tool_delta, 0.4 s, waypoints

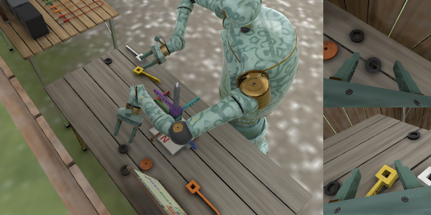R -108 1071 1080, -87 42 -24, -25 3 97, 68. L -181 1073 610, -35 67 -66, -88 0 47, 68. Base. Camera 1871, -1 81 58, 100 1 0

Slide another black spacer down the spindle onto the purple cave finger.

R495557496438484532500 L500500500500500500500 B500500500
